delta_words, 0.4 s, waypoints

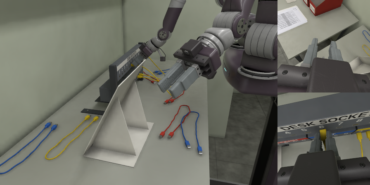R -20 359 1181, -66 73 18, 26 0 97, 14. L 67 198 460, -70 53 -48, -56 1 83, 29. Base. Camera 563, 0 41 91, 100 1 0

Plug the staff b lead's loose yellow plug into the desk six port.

R left 2 near 1 tipleft 1 open 15 L left 3 down 1 tipaway 0 B500500500
